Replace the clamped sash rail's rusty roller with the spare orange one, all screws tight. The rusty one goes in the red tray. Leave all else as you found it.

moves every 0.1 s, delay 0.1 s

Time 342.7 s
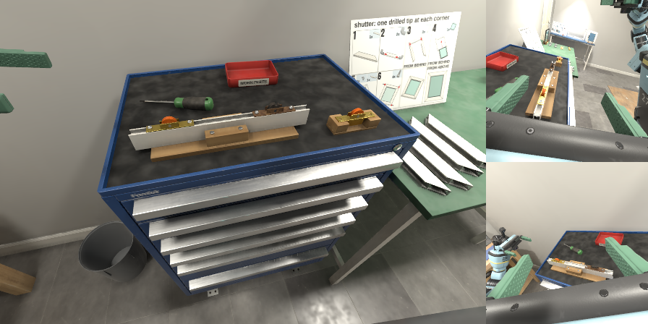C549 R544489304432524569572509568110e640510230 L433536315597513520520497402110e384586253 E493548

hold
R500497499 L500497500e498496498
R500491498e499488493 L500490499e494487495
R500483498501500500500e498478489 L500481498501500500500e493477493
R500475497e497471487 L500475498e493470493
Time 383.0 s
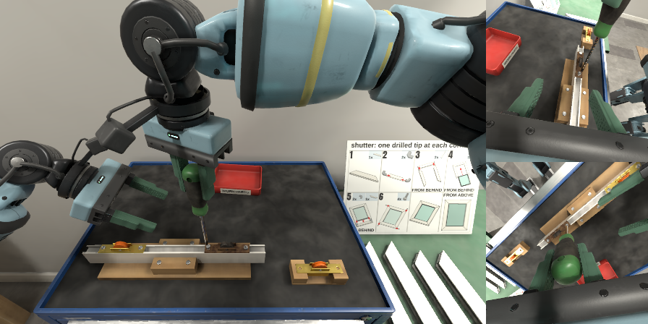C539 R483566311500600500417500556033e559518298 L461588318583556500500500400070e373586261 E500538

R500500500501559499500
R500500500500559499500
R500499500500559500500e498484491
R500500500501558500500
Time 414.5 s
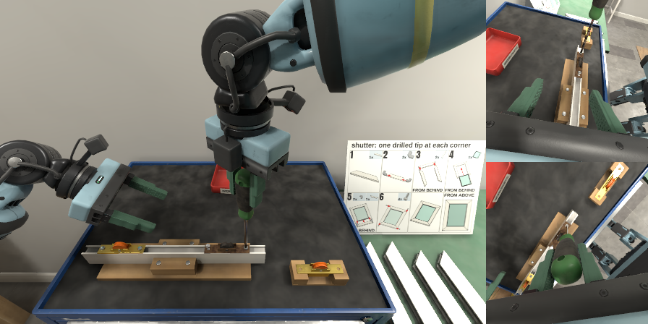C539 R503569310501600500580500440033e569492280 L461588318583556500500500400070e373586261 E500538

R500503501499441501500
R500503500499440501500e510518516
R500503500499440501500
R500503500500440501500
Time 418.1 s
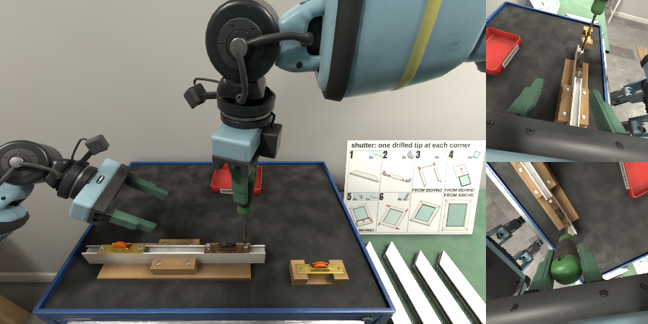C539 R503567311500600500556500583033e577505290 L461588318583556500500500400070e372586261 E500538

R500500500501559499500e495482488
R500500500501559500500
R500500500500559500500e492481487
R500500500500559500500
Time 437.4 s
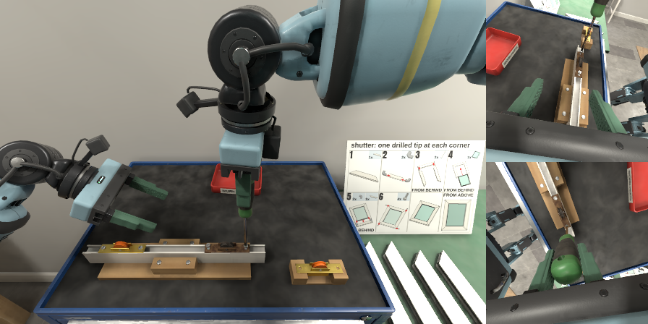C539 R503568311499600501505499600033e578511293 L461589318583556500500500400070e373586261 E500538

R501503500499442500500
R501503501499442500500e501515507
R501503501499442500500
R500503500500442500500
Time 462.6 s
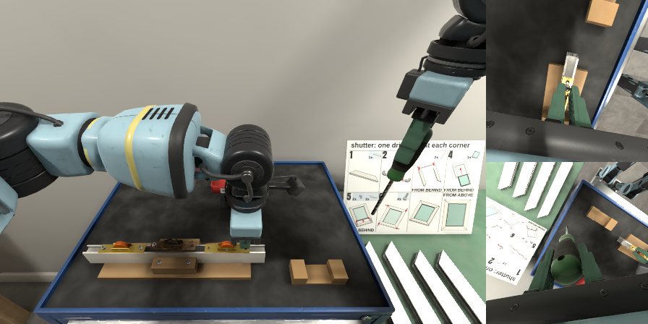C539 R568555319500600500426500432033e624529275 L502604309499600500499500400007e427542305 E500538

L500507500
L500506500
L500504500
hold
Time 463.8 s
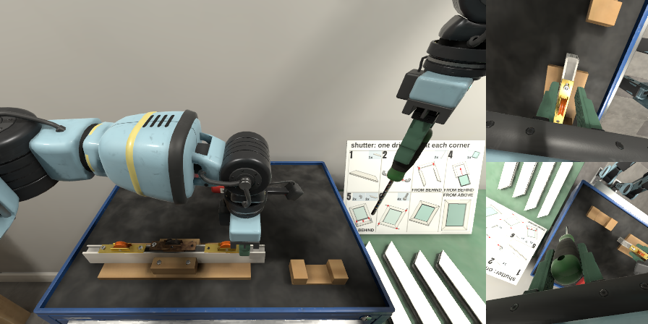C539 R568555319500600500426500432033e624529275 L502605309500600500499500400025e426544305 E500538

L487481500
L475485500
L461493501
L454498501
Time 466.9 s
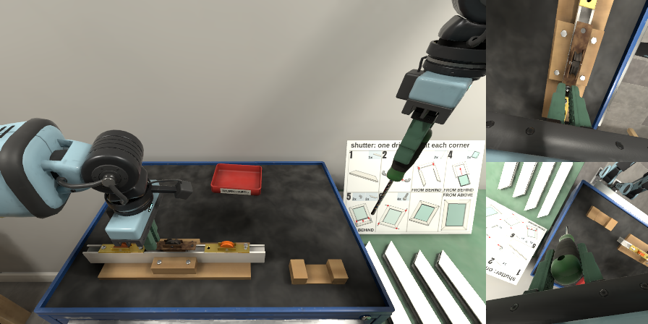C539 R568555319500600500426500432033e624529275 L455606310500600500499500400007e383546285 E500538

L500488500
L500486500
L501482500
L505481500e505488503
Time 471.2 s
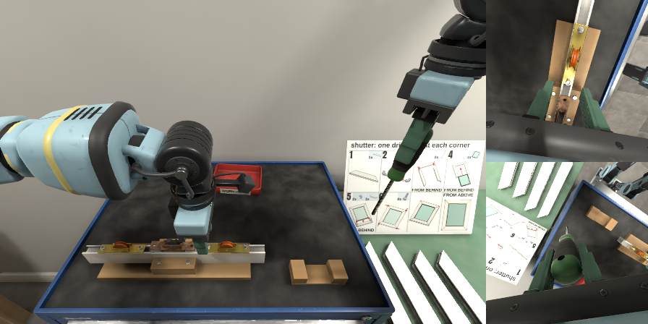C539 R568555319500600500426500432033e624529275 L482601309504600501499501400040e404542298 E500538

L485495500499500483500
L485498500499501482500
L485497500499501482500
L485497500499500482500
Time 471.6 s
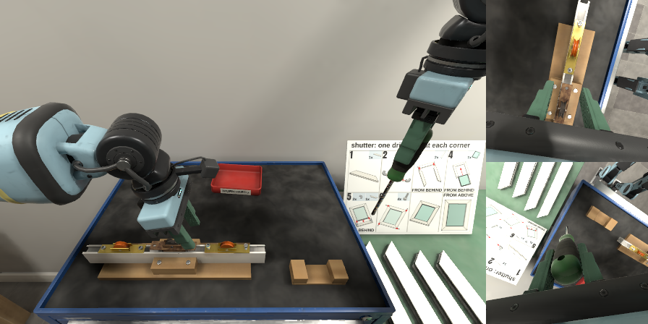C539 R568555319500600500426500432033e624529275 L476597309528596500499500400040e387547289 E500538

L485497500500500482500
L485497500500500481500
L484496500500501481500
L484496499500501482500
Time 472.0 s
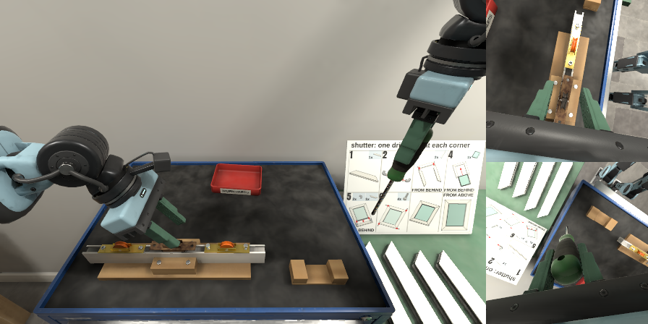C539 R568555319500600500426500432033e624529275 L470596309553585500499500400040e373554274 E500538

L485496500499500483500
L487496500499500485500
L490497500500500489500
L495499500500500494500
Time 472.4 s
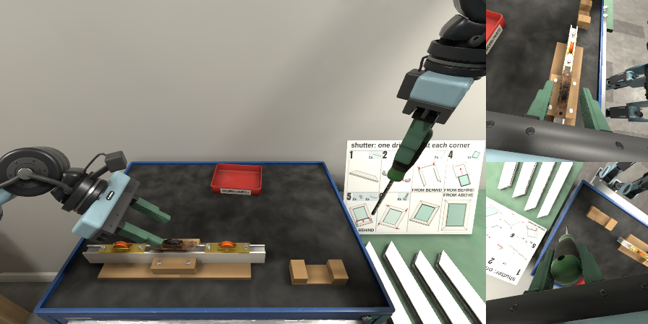C539 R568555319500600500426500432033e624529275 L463593310573568499499500400040e364558261 E500538

hold
hold
L509507499500500500490
L516514499500500500486
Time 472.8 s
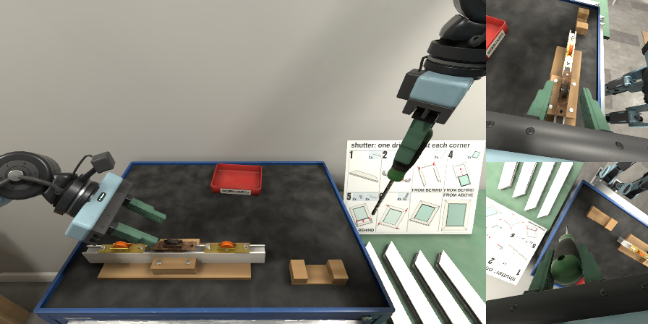C539 R568555319500600500426500432033e624529275 L462593310577564500499500400040e363559259 E500538

L515516499e506504511
L509516499e504502507
L504514499
L501512500
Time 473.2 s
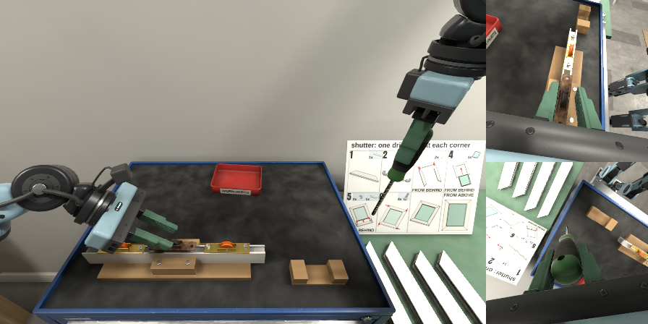C539 R568555319500600500426500432033e624529275 L467599309577564499499500400026e365561262 E500538

L500508500
hold
hold
L500499500500501500474
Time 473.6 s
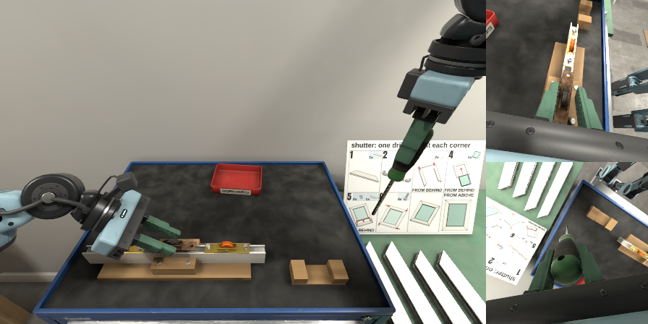C539 R568555319500600500426500432033e624529275 L468603309577564499499500400026e366562263 E500538

hold
L500500500500500500500
hold
hold
hold
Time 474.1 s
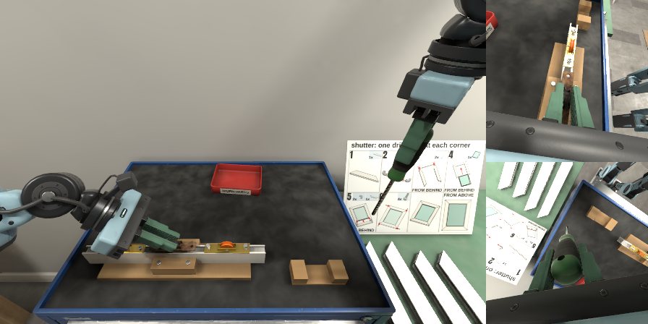C539 R568555319500600500426500432033e624529275 L468603309577564499499500400012e366562263 E500538

L499496500
L499491500
L500484502
L502480506500499500500
L508482518500496500500
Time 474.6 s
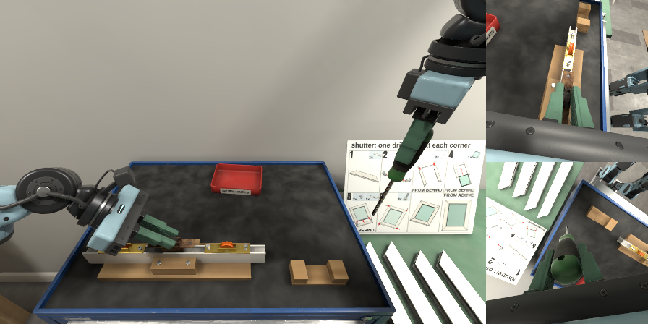C539 R568555319500600500426500432033e624529275 L468598310577564499499500400012e366560263 E500538

L515487531500493500500
L520495541500491500500
L522501545500489500500
L523503545501488500500e524498529
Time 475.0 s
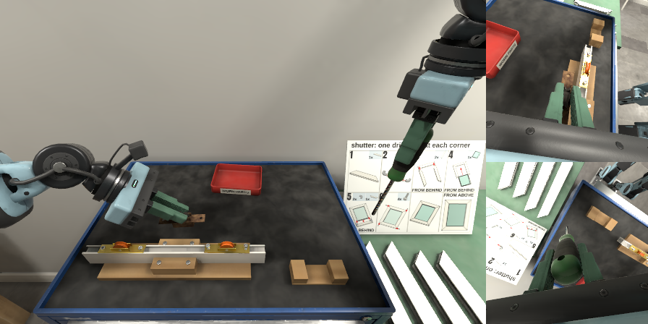C539 R568555319500600500426500432033e624529275 L473593321576564506507500400012e371560272 E500538

L522502545501489500500e525496527
L522502545501489500500e527498527
L522504545500488500500e528499526
L522504546501488500500e530499525
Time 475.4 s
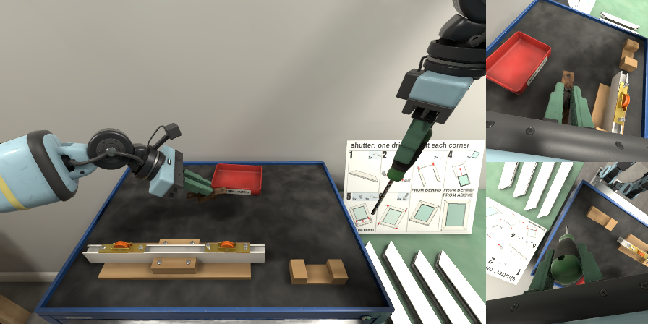C539 R568555319500600500426500432033e624529275 L483595342574565518524500403012e383560285 E500538

L522501546501488500500e532498523
L522502545501488500500e534498522
L521504545501489500500e536498521
L520507542501489500500
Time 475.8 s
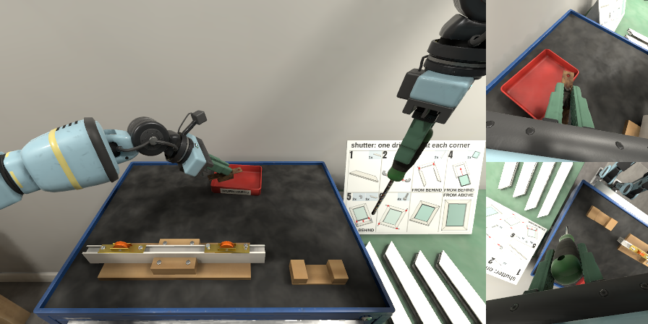C539 R568555319500600500426500432033e624529275 L493596361570565530540500408012e397559295 E500538

L517510536501490500500
L510514522
L503516508
L499510501
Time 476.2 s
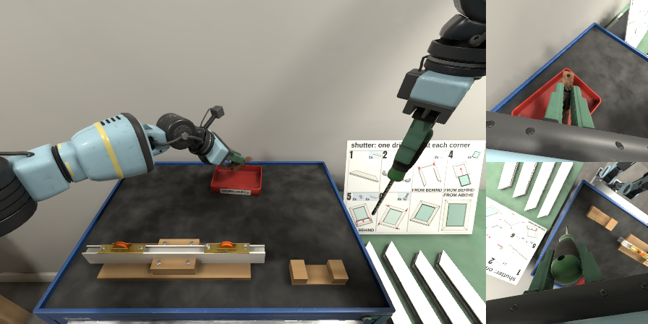C539 R568555319500600500426500432033e624529275 L500600376566565539551500414012e410560301 E500538

hold
hold
hold
L500509500
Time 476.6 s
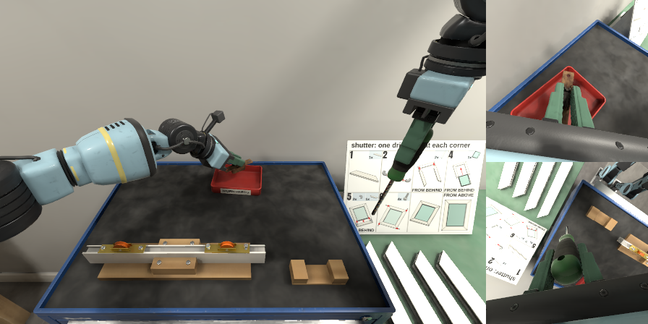C539 R568555319500600500426500432033e624529275 L500603376566564540551500414012e411561301 E500538

L500518500
L500520500
L500516500
L500514500
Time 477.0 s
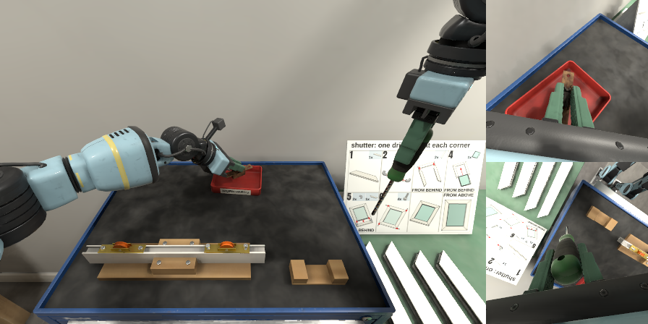C539 R568555319500600500426500432033e624529275 L500609376566564539551500414012e411565300 E500538

L500510500
L500505500
L500502500
hold
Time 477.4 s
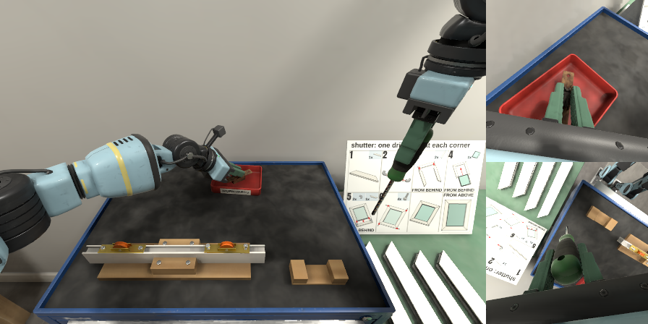C539 R568555319500600500426500432033e624529275 L500613376566564540551500414012e412567300 E500538

hold
L500501500500500500528
hold
L500500500
hold
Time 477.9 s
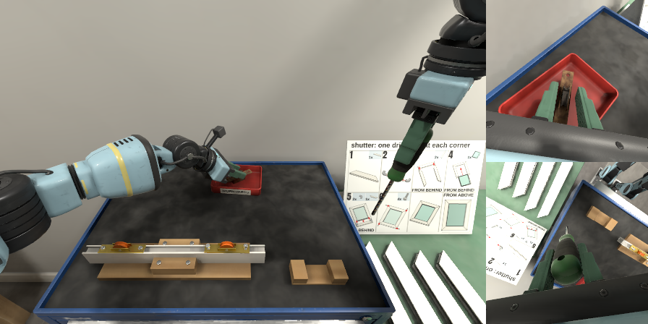C539 R568555319500600500426500432033e624529275 L500614376566564540551500414034e412567300 E500538

hold
hold
R491500499499498500500 L500494500500500500530
R476500497499494500500 L500483500
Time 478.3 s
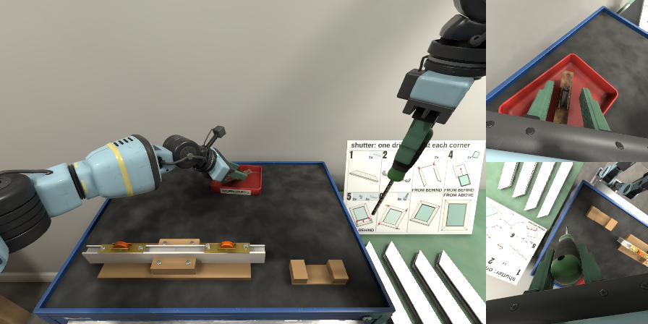C539 R568555319500600500427500432033e624529275 L500613376566564540551500414041e412567300 E500538

R461500495500491500500 L499472500
R452501494500489500500 L498467499
R449501493500488500500e470491521 L493468491500502499500
R449501493500488501500e467490520 L486474479500506499500
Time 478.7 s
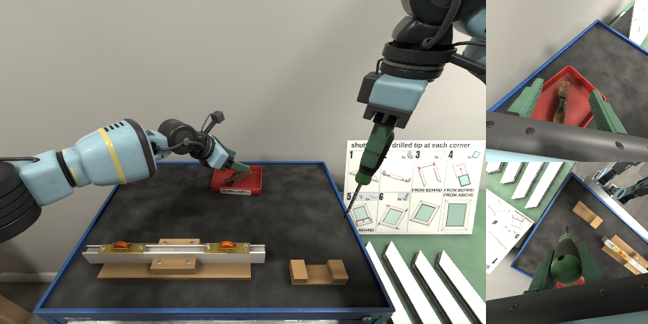C539 R548555317501600499439500421033e612526285 L499600375566564539550500414070e408560300 E500538

R449501493500488501500e465492520 L479482468500509498500
R449501493500488500500e462494520 L475489462500510498500
R449501493500488500500e459494518 L473495460500511498500
R448500493500487501500e458494515 L472494458500512498500
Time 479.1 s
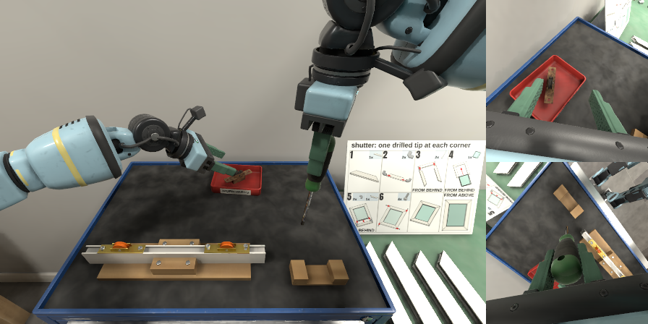C539 R528556314501600499452500412033e600524291 L490594361572562531540500408070e396560294 E500538

R450502493500488501500e458496513 L472496457500512498500
R452505494500489500500e458498511 L473496458500512498500
R463509495500491500500 L473496459500512498500
R480517497500495501500 L472496458500512498500
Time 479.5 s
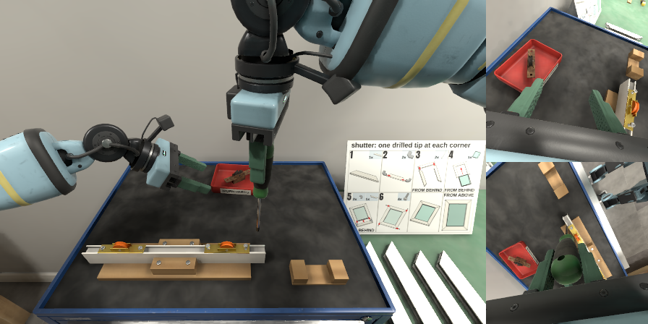C539 R506557311501600499469499405033e581522297 L478591343578560519523500403070e381561283 E500538

R494519499 L472496457500512497500
R500515500 L473495458500512497500
R500509500 L475495462500511498500
R500505499 L479497470500509499500e486495477
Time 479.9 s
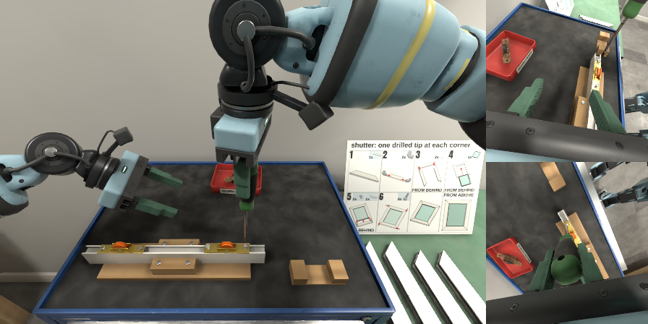C539 R503564311500600499471499404033e577525299 L466589325582557506507501400070e369562268 E500538

L487499481499506499500e492495486
L495499491499503499500
hold
hold
